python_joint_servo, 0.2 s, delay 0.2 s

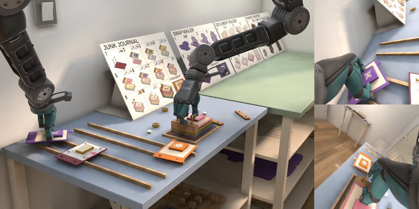R joints 0 37 -71 111 40 -48 -49, 120 -13 53, 0 0 -100, -29 96 0, 20, tips 16 22 106, 17 69 108, 7 44 74, -10 40 65. L joints 13 66 -70 93 5 -9 54, 361 346 23, 0 0 -100, -88 47 0, 25, tips 16 -19 107, 17 -74 108, 6 -44 69, -10 -40 61. Torso joints 648. Base. Camera -704 787 496, 74 -60 -32, -63 -78 0
right.servo_j([0.006, 0.651, -1.237, 1.935, 0.703, -0.831, -0.861])
right.gripper.move(0.020)
right.move_thumb(0.016, 0.022, 0.106)
right.move_index(0.017, 0.069, 0.108)
right.move_middle(0.007, 0.044, 0.074)
right.move_ring(-0.010, 0.040, 0.065)
left.servo_j([0.229, 1.150, -1.216, 1.622, 0.080, -0.157, 0.945])
left.gripper.move(0.025)
left.move_thumb(0.016, -0.019, 0.107)
left.move_index(0.017, -0.074, 0.108)
left.move_middle(0.006, -0.044, 0.069)
left.move_ring(-0.010, -0.040, 0.061)
torso.move(0.648)
base.move(0.000, 0.000, 0.000)

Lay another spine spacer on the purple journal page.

right.servo_j([0.007, 0.783, -1.177, 2.131, 0.731, -0.888, -0.786])
right.gripper.move(0.017)
right.move_thumb(0.017, 0.025, 0.106)
right.move_index(0.017, 0.069, 0.107)
left.servo_j([0.033, 1.134, -1.060, 1.858, -0.146, -0.428, 1.170])
left.gripper.move(0.010)
left.move_thumb(0.017, -0.023, 0.106)
left.move_index(0.017, -0.070, 0.106)
left.move_middle(0.006, -0.044, 0.065)
left.move_ring(-0.010, -0.041, 0.057)
